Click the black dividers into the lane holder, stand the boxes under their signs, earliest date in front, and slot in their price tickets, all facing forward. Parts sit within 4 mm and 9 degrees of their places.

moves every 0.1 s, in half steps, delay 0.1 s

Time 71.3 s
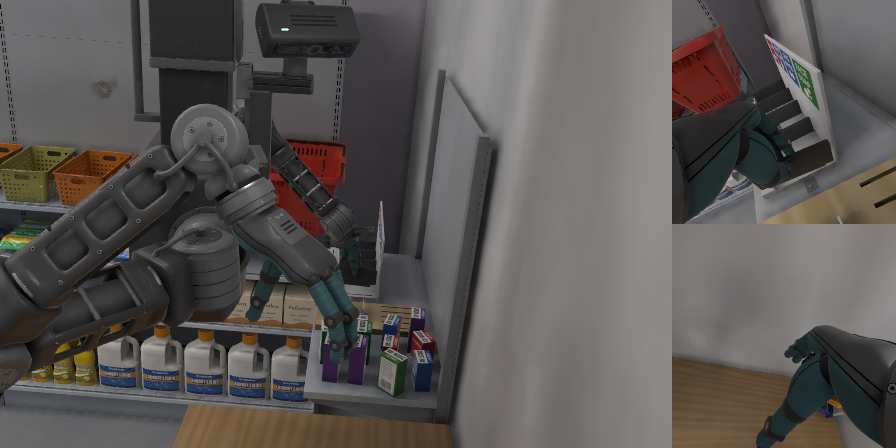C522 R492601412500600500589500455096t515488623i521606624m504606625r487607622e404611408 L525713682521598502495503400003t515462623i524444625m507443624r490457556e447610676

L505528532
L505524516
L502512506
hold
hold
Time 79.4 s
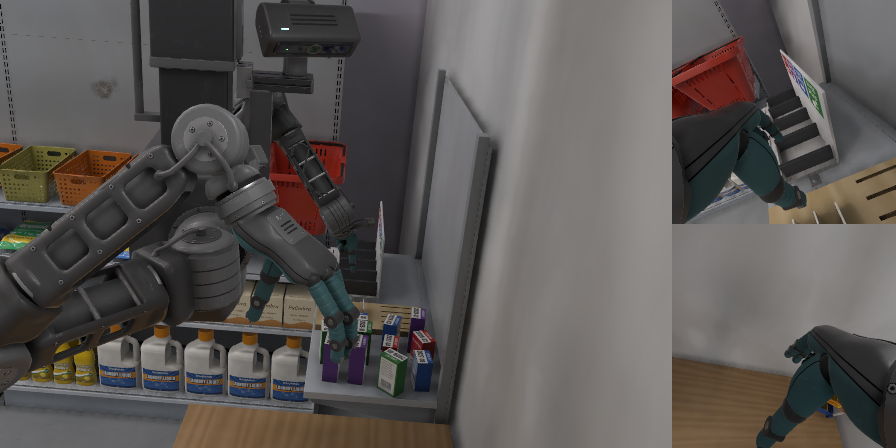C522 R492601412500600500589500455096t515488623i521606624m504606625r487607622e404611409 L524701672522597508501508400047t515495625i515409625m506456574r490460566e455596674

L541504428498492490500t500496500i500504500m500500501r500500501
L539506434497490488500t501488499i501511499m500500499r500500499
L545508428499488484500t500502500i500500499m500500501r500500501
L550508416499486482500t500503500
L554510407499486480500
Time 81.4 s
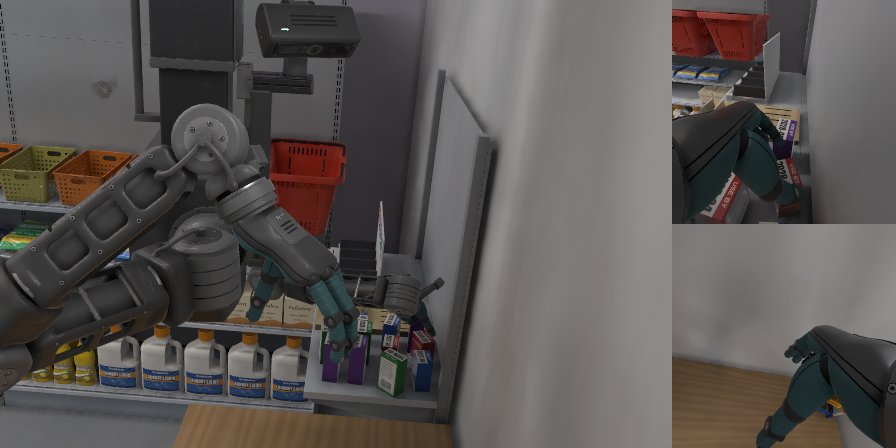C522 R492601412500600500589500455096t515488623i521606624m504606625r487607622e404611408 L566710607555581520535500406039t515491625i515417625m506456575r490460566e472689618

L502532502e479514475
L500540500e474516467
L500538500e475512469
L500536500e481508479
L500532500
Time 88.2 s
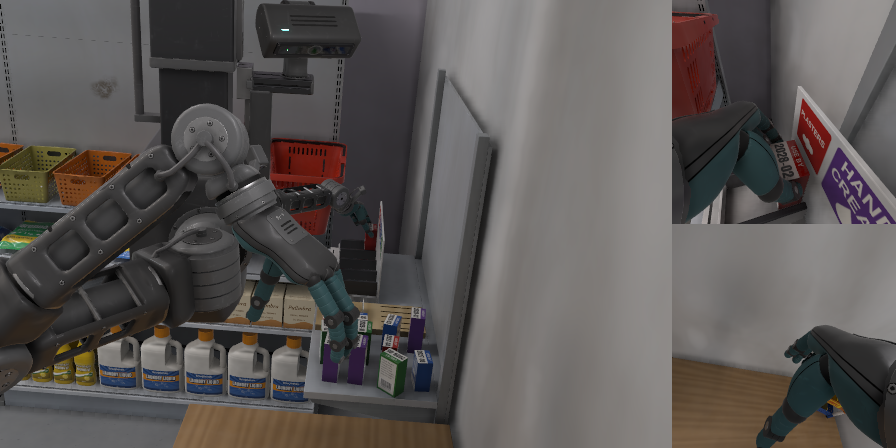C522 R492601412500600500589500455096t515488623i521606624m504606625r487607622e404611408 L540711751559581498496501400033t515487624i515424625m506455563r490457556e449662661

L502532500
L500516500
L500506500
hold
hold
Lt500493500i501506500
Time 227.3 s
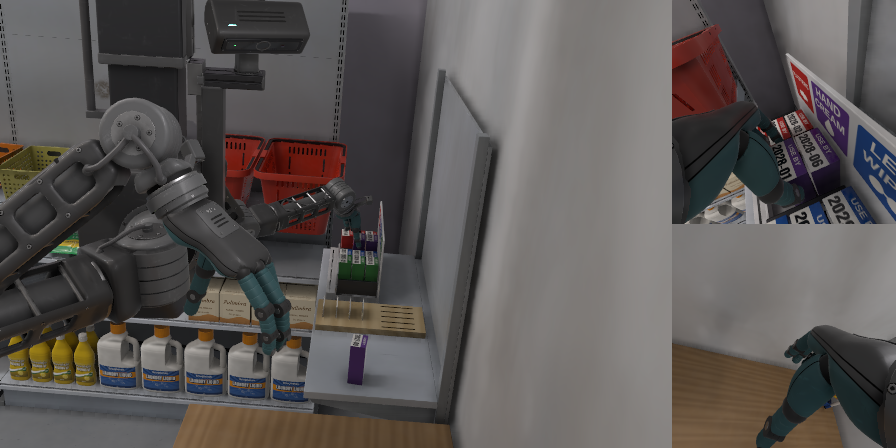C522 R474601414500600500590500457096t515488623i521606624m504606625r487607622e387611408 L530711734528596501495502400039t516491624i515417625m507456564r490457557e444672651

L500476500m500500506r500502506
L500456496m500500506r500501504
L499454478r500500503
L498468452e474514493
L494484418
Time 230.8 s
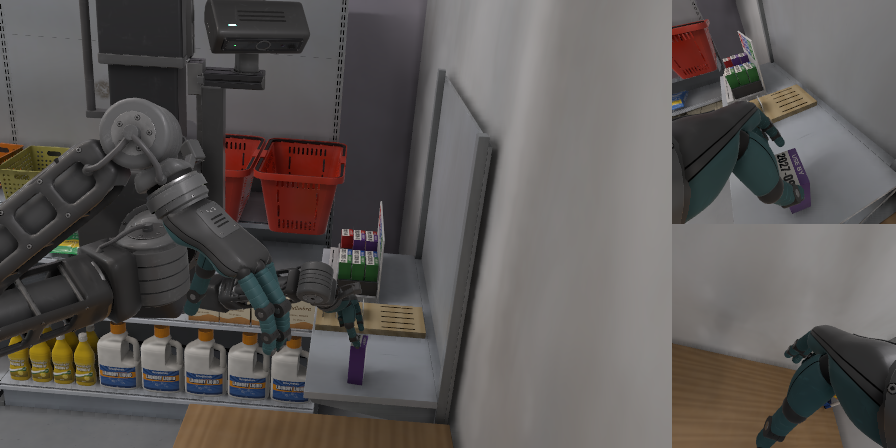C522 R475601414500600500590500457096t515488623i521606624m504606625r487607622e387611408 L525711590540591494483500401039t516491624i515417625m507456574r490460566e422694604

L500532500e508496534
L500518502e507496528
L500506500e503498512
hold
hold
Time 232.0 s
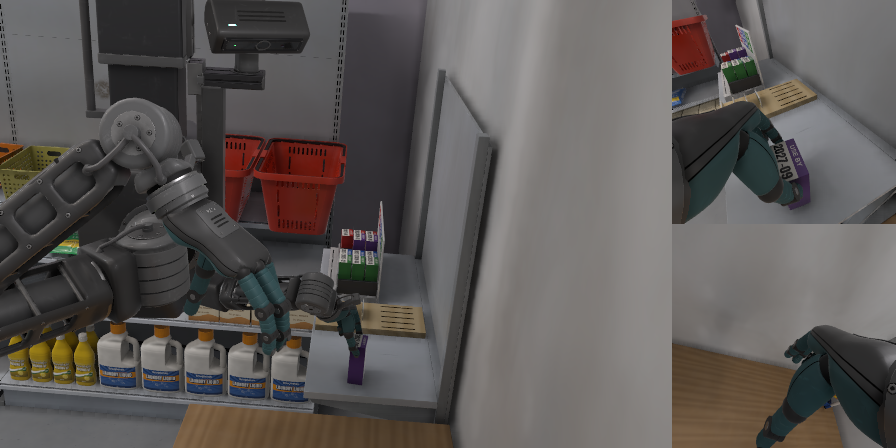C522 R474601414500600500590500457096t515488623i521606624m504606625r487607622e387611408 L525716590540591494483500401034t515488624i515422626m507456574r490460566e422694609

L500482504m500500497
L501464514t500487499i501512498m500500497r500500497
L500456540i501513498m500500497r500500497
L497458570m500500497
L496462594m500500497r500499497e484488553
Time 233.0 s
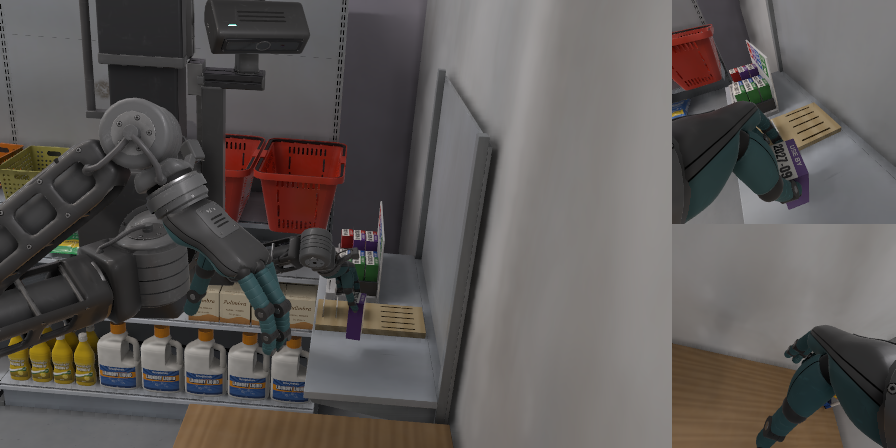C522 R474601414500600500590500457096t515488623i521606624m504606625r487607622e387611408 L524700622540591493484500401032t514486624i515423625m507456565r490458557e417688626

L495466608e482480539
L493466608500498500500e484480537
L491466609500496500500e488480535
L491466609e491480532
L491468609502496500500e493482530
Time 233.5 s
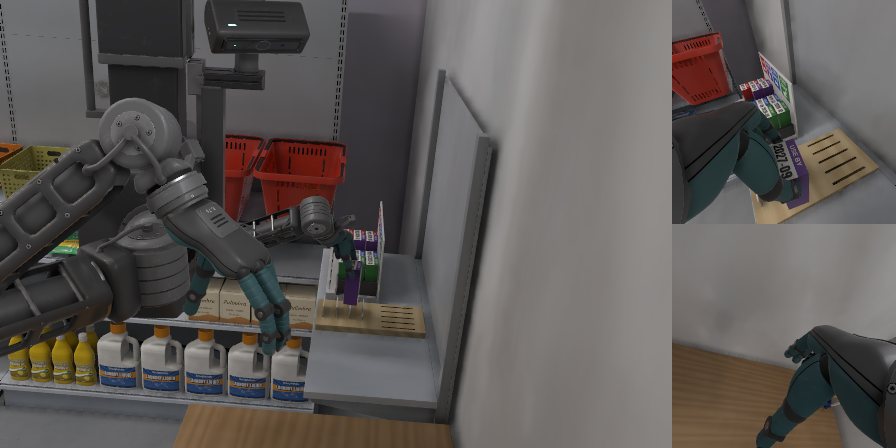C522 R474601414500600500590500457096t515488623i521606624m504606625r487607622e387611408 L522692648540591494486500401032t514486624i515423625m507455563r490457556e414684634

L491468609502496500500e497482530
L491466609502496498500e501480530
L491468611500496500500e503482528
L489474611500496500500e507480528
L491478611500496500500e507480530
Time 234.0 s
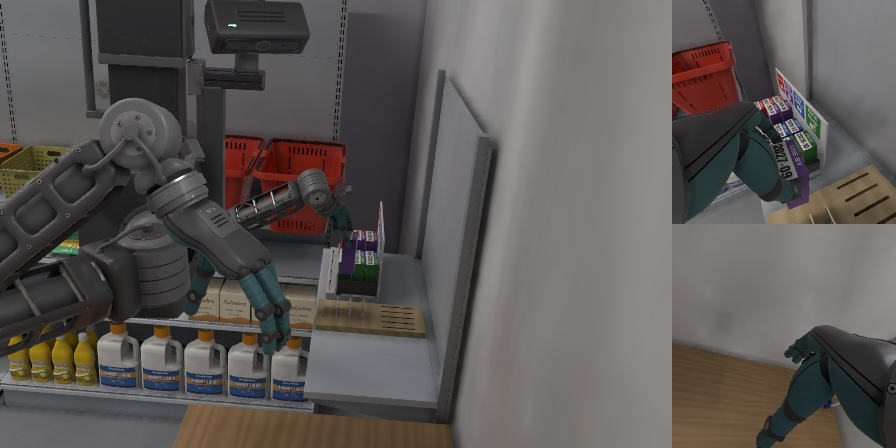C522 R474601414500600500590500457096t515488623i521606624m504606625r487607622e387611408 L519684676541591496489501401032t514486624i515423625m507455563r490457556e414679642

L491482613502496500500e509480530
L491484613502496500500e513478529
L491484613e515476531
L489486611502496500500e516474533
L489488611e518472533
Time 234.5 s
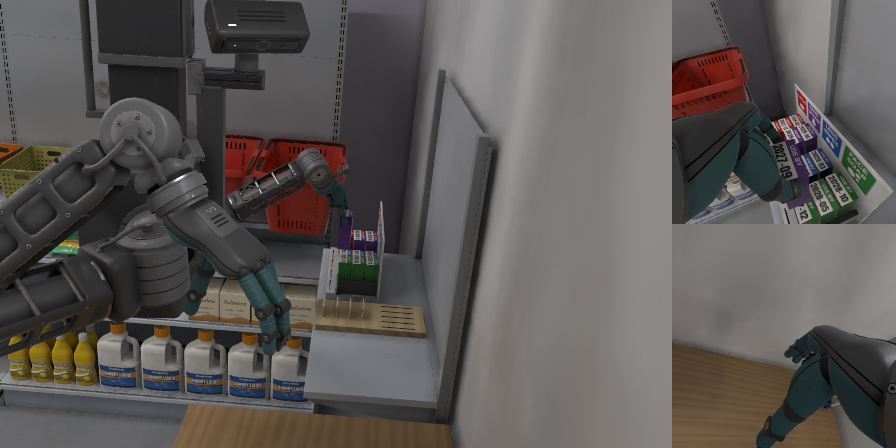C522 R474601414500600500590500457096t515488623i521606624m504606625r487607622e387611408 L516679707541591497492501400032t514486624i515423625m507455563r490457556e418672651

L491494609500496500500e521470531
L496510594e521476525
L501530574e519486515
L508562550502498500500e514500501
L513582531e514508493
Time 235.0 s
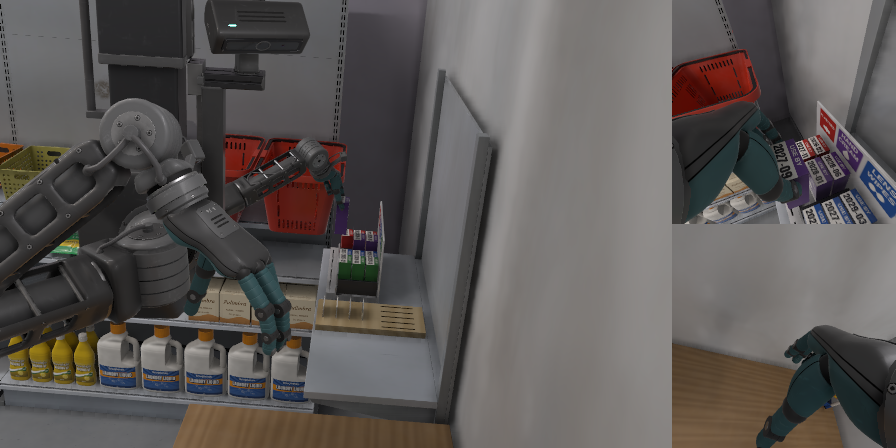C522 R474601414500600500590500457096t515488623i521606624m504606625r487607622e387611408 L515682731541591498494500400032t514486624i515423625m507455563r490457556e423667657

L515588513
L512574503
L506544498
L502516500
hold
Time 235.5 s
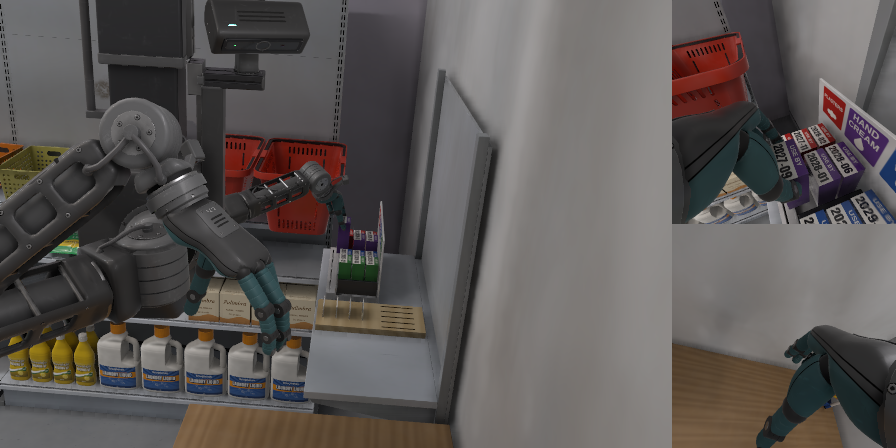C522 R474601414500600500590500457096t515488623i521606624m504606625r487607622e387611408 L518698734541591499495501400032t514486624i515423625m507455563r490457556e425670654

hold
hold
hold
L510516498498500498500
L516534497
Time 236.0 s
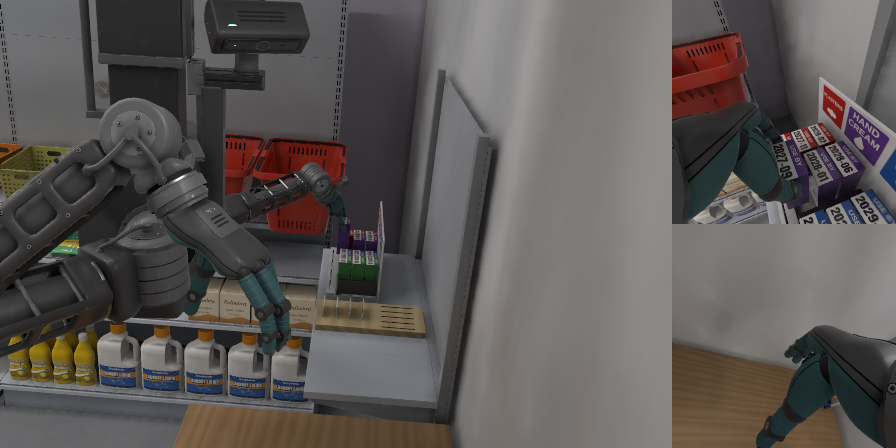C522 R474601414500600500590500457096t515488623i521606624m504606625r487607622e387611408 L518699734541591499495501400032t514486624i515423625m507455563r490457556e425670654

L514548497498498498500
L506550502
L500542502500500500500
L500530502
L500516500
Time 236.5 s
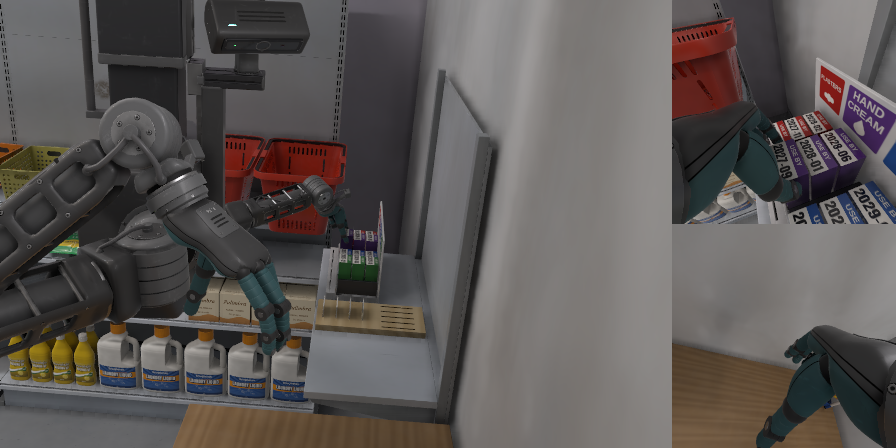C522 R474601414500600500590500457096t515488623i521606624m504606625r487607622e387611408 L520709734542591498495500400032t514486624i515423625m507455563r490457556e428672652

L500506500
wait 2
Lt501490499i501509499
Lt500497500i500503500
Lt500501500i500499500
Lt500503500i500497500
Lt500505500i500495500
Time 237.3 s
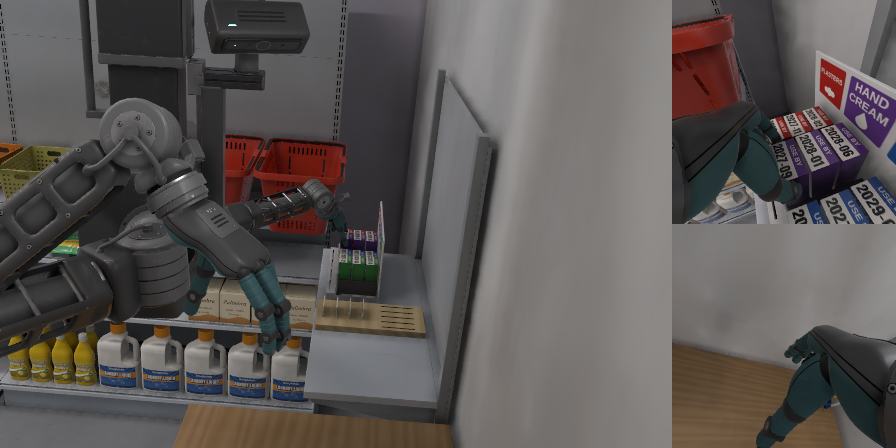C522 R474601414500600500590500457096t515488623i521606624m504606625r487607622e387611408 L520711734542591498495500400034t515487625i514422625m507455563r490457556e428673652

hold
Lt500502500m500501503r500501502
Lm500501506r500501505
L500496500t500499500m500500506r500502506
L500476500m500500506r500501506
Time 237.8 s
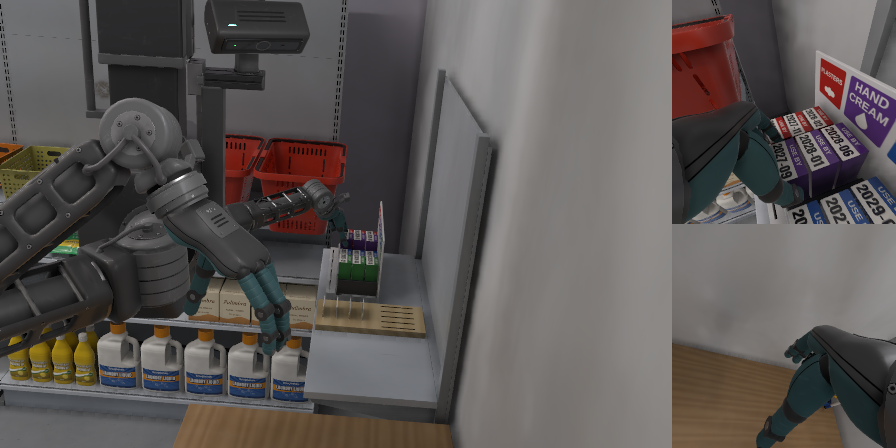C522 R474601414500600500590500457096t515488623i521606624m504606625r487607622e387611408 L520711734542591498495500400040t515491624i514417625m507456566r490458559e428673652

L500454496m500500505r500501505
L495452480m499501504e478496505
L488468460500502500500e468504493
L483484443502510504500m500500501e459510486
L483492435504518508500e455508484
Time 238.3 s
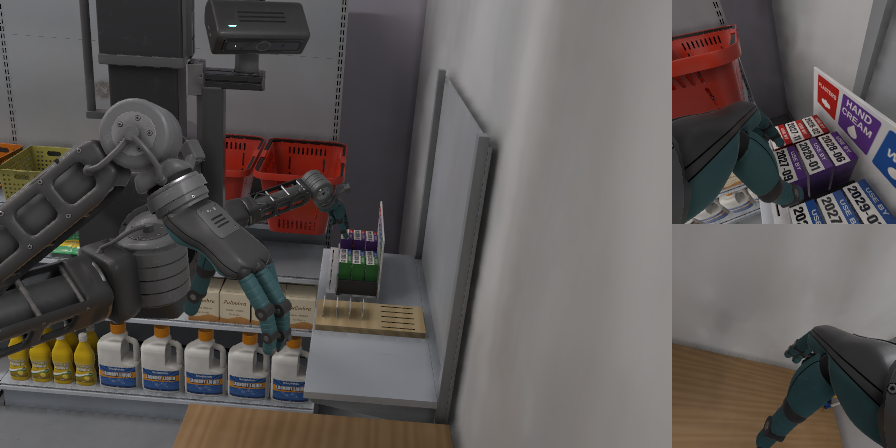C522 R475601414500600500590500457096t515488623i521606624m504606625r487607622e387611408 L519703730542591498495501400039t514490625i514417625m506457574r490460566e424672652

L485496435508528510500e450502490
L485496439511534512500
L485500441513536513500
L485500443513536511500
L487504445514538509500
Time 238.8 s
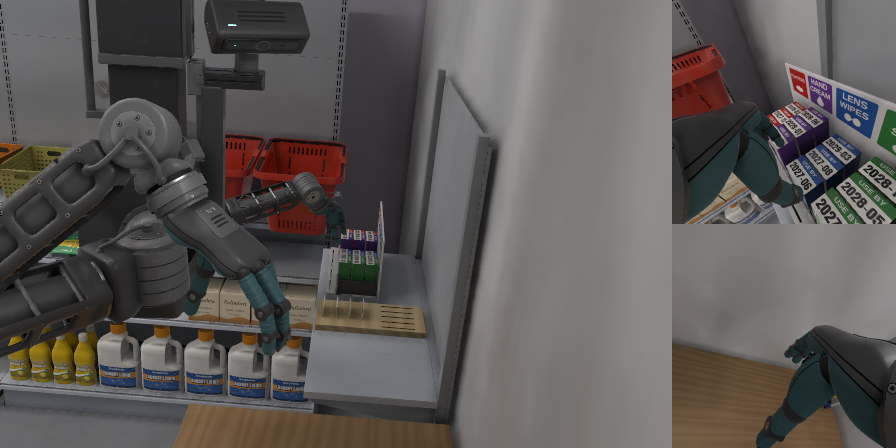C522 R474601414500600500590500457096t515488623i521606624m504606625r487607622e387611408 L515702713531595497468508406039t514490625i514417625m506457574r490460566e409672649

L486504449514538509500
L488504451514536509500
L488502451516536507500
L488504451516536505500
L486506451516536505500
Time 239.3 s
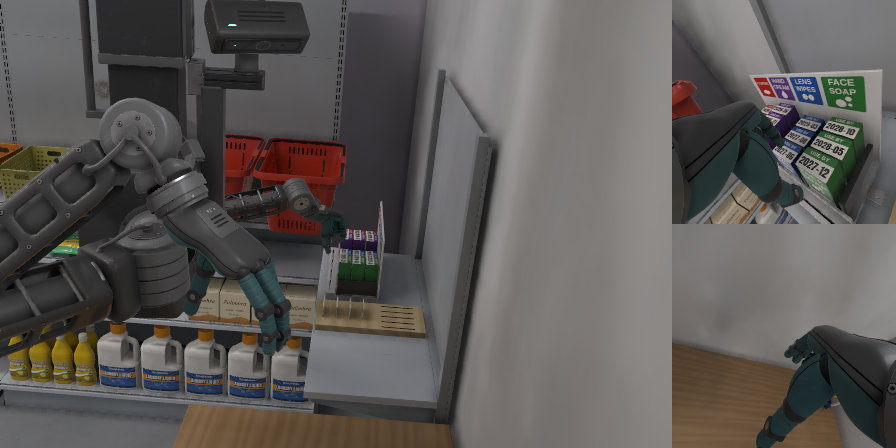C522 R475601414500600500590500457096t515488623i521606624m504606625r487607622e387611408 L511703699523597502438517423039t514490625i514417625m506457574r490460566e398668648

L488506451516536503500
L488508451516538501500e456470502
L486512453516538501500e458466502
L486514455518536499500e462466502
L486516453518536497500e464468500
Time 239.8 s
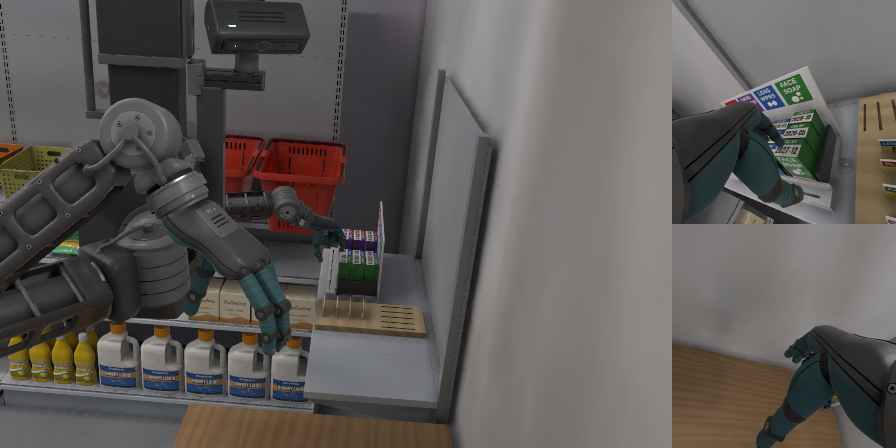C522 R474601414500600500590500457096t515488623i521606624m504606625r487607622e387611408 L508705687523597510417524450039t514490625i514417625m506457574r490460566e387661647

L484522451518536497500
L484524453516536497500
L484528453516536495500
L484530451516538493500
L484534449516538493500
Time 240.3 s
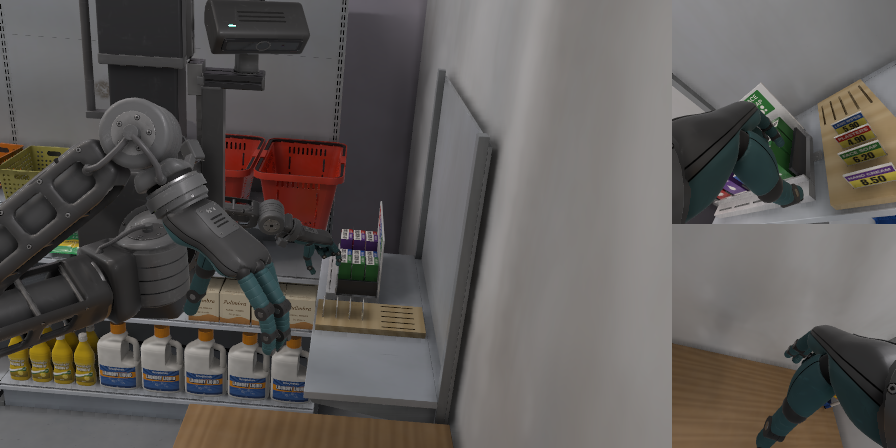C522 R474601414500600500590500457096t515488623i521606624m504606625r487607622e387611408 L505710676529594516407532480039t514490625i514417625m506457574r490460566e381654648

L484538449516536493500
L484540451514530491500
L484544457508522494500
L486544465
L495530480500504500500
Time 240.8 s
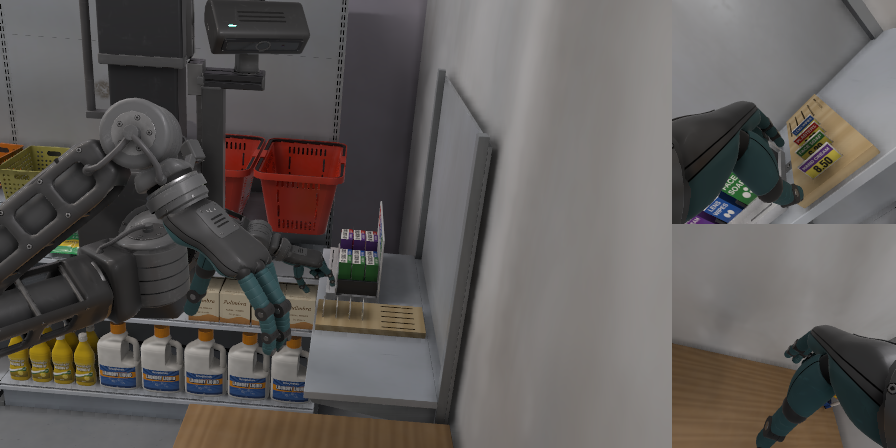C522 R474601414500600500590500457096t515488623i521606624m504606625r487607622e387611408 L501720663540590518408538511039t514490625i514417625m506457574r490460566e379647651

hold
L500500500
hold
Lt503494500i506504500m499507498r501506499
Lt503478500
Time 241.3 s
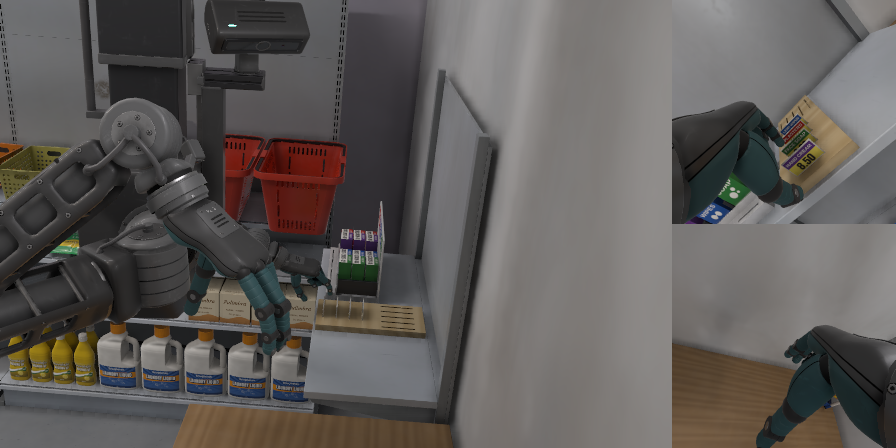C522 R474601414500600500590500457096t515488623i521606624m504606625r487607622e387611408 L500724661540590518408538513039t514490625i514417625m506457574r490460566e379649649

Lt503472499m499506498r501505500
Lt502472497i502501500r500503502
Lt503476495m500501500
hold
Lt501491497
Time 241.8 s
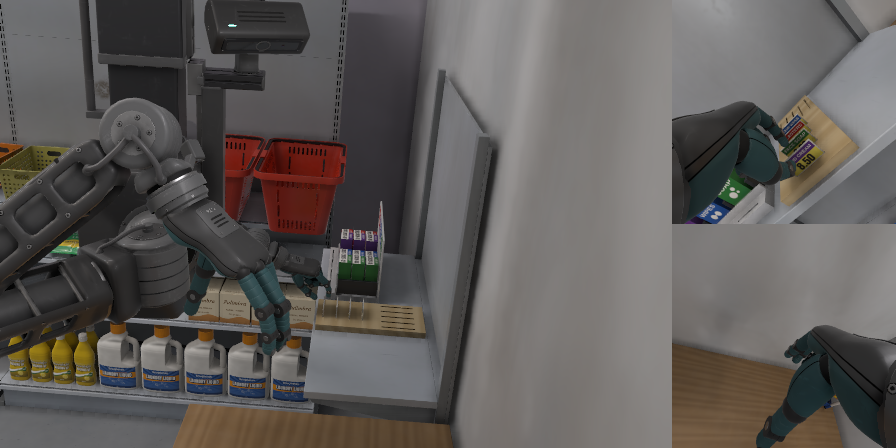C522 R474601414500600500590500457096t515488623i521606624m504606625r487607622e387611408 L500724661540590518408538513000t519453621i521421626m505464572r491467567e379649649

hold
hold
hold
L506514498
L510526496500502498500
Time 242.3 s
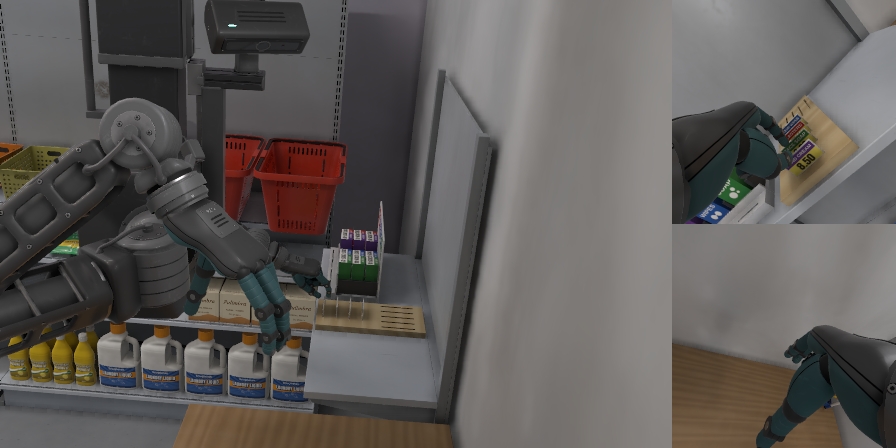C522 R474601414500600500590500457096t515488623i521606624m504606625r487607622e387611408 L501725661540590518408538513000t520448619i521421626m505464572r491468567e379650649

L512530495
L510526498
hold
hold
L500500500
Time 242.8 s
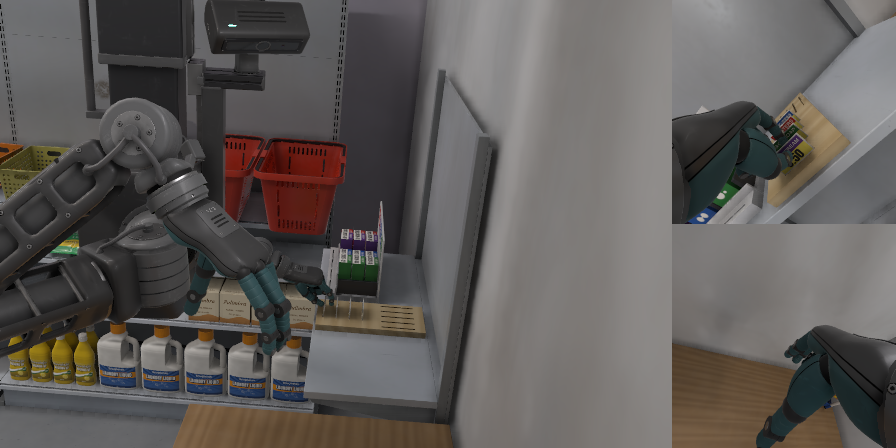C522 R474601414500600500590500457096t515488623i521606624m504606625r487607622e387611408 L503730660541590517409539513000t520448619i521421626m505464572r491468567e382653649

hold
hold
hold
Li500504500
Li500510501
Li500510501
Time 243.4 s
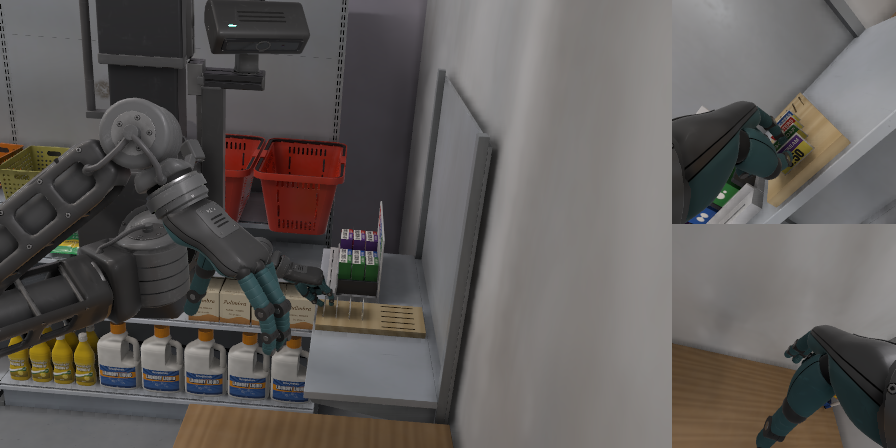C522 R474601414500600500590500457096t515488623i521606624m504606625r487607622e387611408 L503730660541590517409539513000t520448619i521421626m505464572r491468567e382653649

Li500511500
Li500508499
hold
Li499506498
Lt500499499i499507498
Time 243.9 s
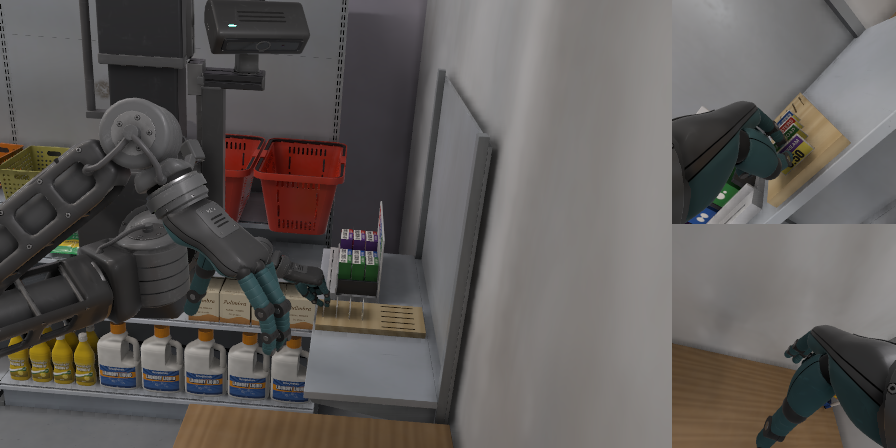C522 R474601414500600500590500457096t515488623i521606624m504606625r487607622e387611408 L503730660541590517409539513000t520448620i521434626m505464572r491468567e382653649

Lt500498498i499509497
Li500509497
Lt501496497i500509497
Lt501494497
L500498500
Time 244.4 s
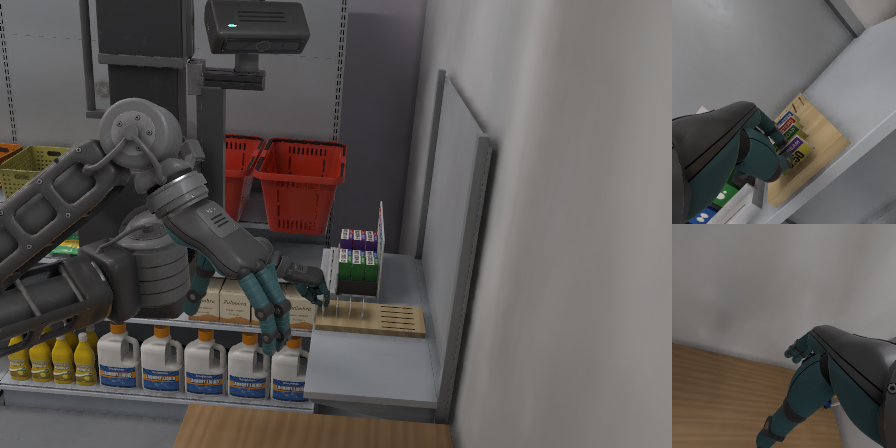C522 R474601414500600500590500457096t515488623i521606624m504606625r487607622e387611408 L503730660541590517409539513000t520450619i521437625m505464572r491468567e382653649

L498484500
L498468506
L499462524
L498466546
L497474568502500500500
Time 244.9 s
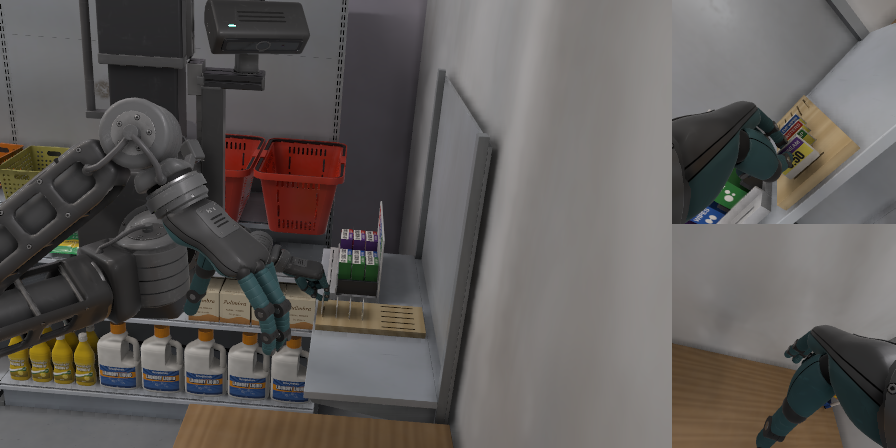C522 R474601414500600500590500457096t515488623i521606624m504606625r487607622e387611408 L502725662541590517409539513000t520449619i521437625m505464572r491468567e381649651

L496480584
L498486578502498498500e524454535
L501490558e513480515
L498496540e506500504
L498498538502500500500e506498506
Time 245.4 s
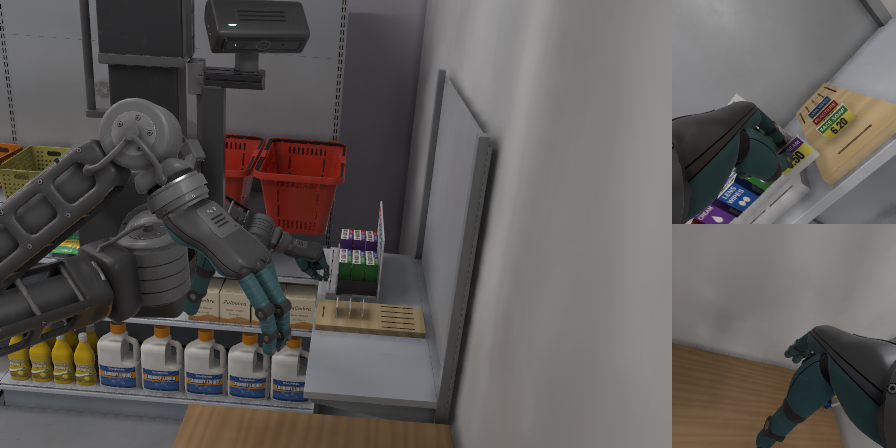C522 R475601414500600500590500457096t515488623i521606624m504606625r487607622e387611408 L502720679542589519409540513000t520449619i521437625m505464572r491468567e386637661

L500496540e506496506
L500496544e510496508
L499496568502500500500
L500494594
L503492610504500498500
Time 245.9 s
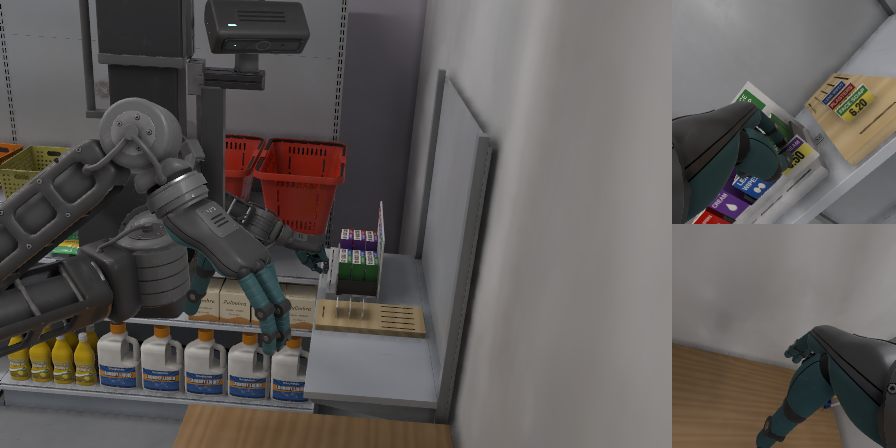C522 R474601414500600500590500457096t515488623i521606624m504606625r487607622e387611408 L501719691542589519409540514000t520449619i521437625m505464572r491468567e389636663

L503494610504500498500e541506518
L503500608e549514518
L507500606504500500500e557510519
L516502597
L522506583
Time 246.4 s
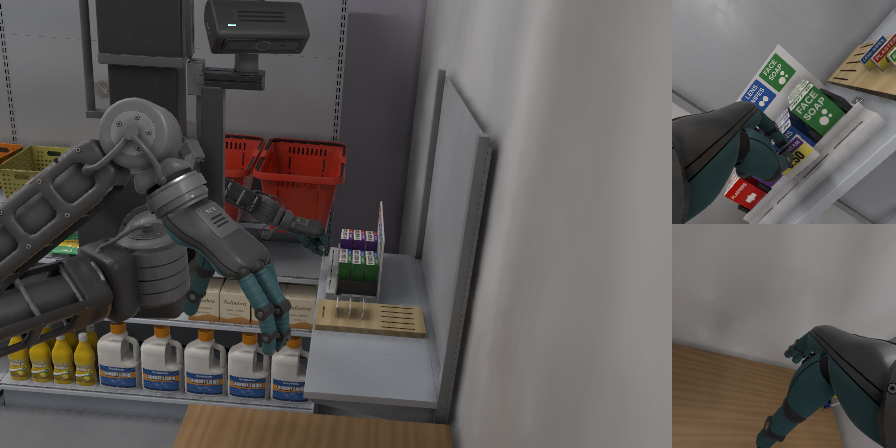C522 R474601414500600500590500457096t515488623i521606624m504606625r487607622e387611408 L502718719543588521410540516000t520449619i521437625m505464572r491468567e401637669

L525514565502498498500e575514513
L526522547
L521520527
L512512507
hold
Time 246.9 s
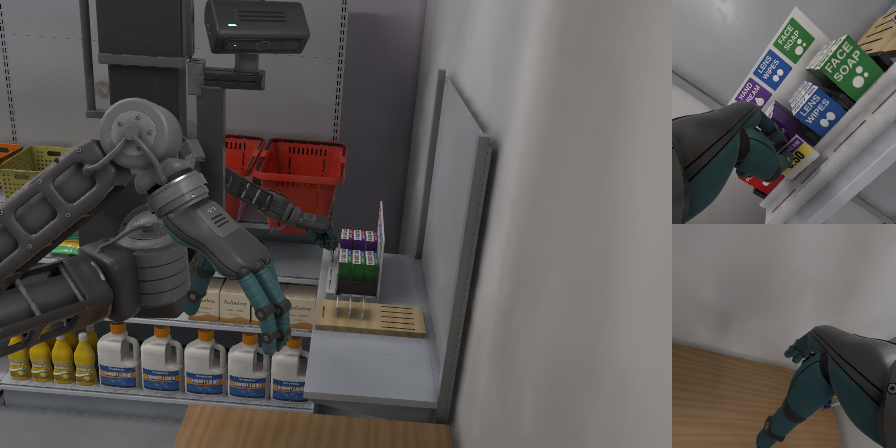C522 R475601414500600500590500457096t515488623i521606624m504606625r487607622e387611408 L508721735544587523410541516000t520449619i521437625m505464572r491468567e418642671

hold
hold
hold
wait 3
L502504498500498500500
L502508498500496500500
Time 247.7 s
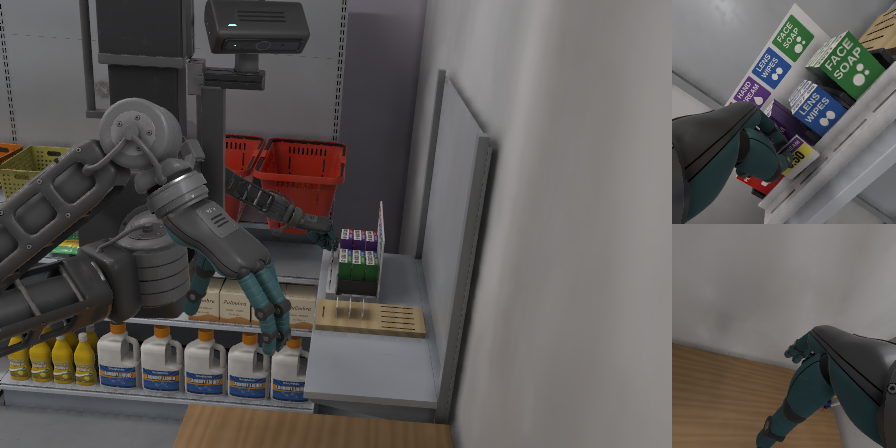C522 R474601414500600500590500457096t515488623i521606624m504606625r487607622e387611408 L508721735543587523410541515000t520449619i521437625m505464572r491468567e419642671

L502510498500494500500
L502508498
L502504500500498500500
L502502500
hold
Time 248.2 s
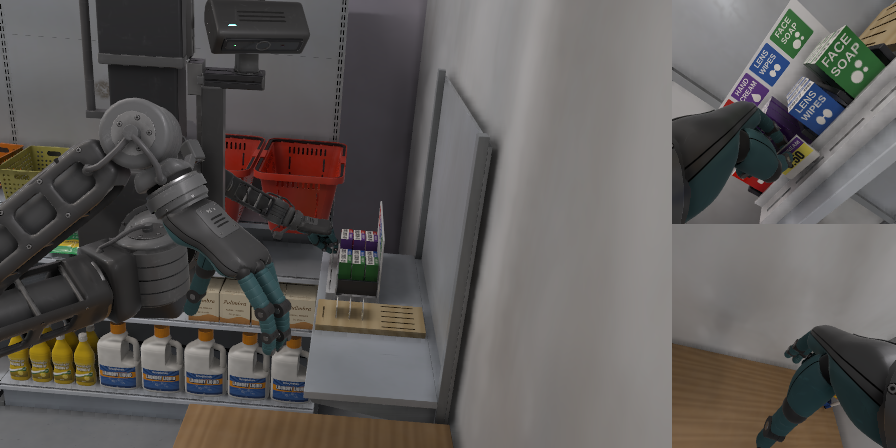C522 R474601414500600500590500457096t515488623i521606624m504606625r487607622e387611408 L509723734543587525410541513000t520449619i521437625m505464572r491468567e418643671

hold
L500502500
L500504500
L500506500
L500506500
L500508500
